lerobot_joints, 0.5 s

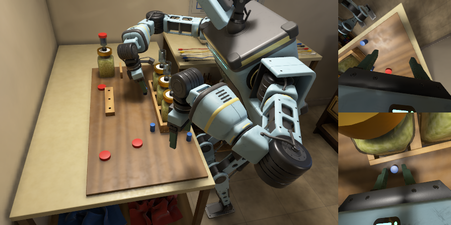R joints 119 36 -94 98 105 -94 63, 460 -163 53, -34 1 -94, 2 100 0, 38. L joints 121 65 -75 127 -81 103 -162, 403 293 161, 0 1 -100, 70 72 1, 86. Torso joints 358. Base. Camera 595 833 735, -20 -74 -64, -97 22 5
{"right_j1.pos": 118.9, "right_j2.pos": 35.6, "right_j3.pos": -94.5, "right_j4.pos": 97.7, "right_j5.pos": 105.5, "right_j6.pos": -93.7, "right_j7.pos": 63.1, "right_grip.pos": 35, "left_j1.pos": 121.0, "left_j2.pos": 65.4, "left_j3.pos": -74.7, "left_j4.pos": 126.6, "left_j5.pos": -80.6, "left_j6.pos": 102.8, "left_j7.pos": -162.0, "left_grip.pos": 78, "t1.pos": 357.5, "forward.pos": 0.0, "left.pos": 0.0, "turn_left.pos": 0.0}

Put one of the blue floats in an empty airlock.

{"right_j1.pos": 118.9, "right_j2.pos": 35.5, "right_j3.pos": -94.4, "right_j4.pos": 97.7, "right_j5.pos": 105.5, "right_j6.pos": -93.7, "right_j7.pos": 63.2, "right_grip.pos": 13, "left_j1.pos": 121.0, "left_j2.pos": 65.4, "left_j3.pos": -74.7, "left_j4.pos": 126.6, "left_j5.pos": -80.6, "left_j6.pos": 102.7, "left_j7.pos": -162.0, "left_grip.pos": 78, "t1.pos": 357.5, "forward.pos": -0.1, "left.pos": 0.1, "turn_left.pos": 0.0}
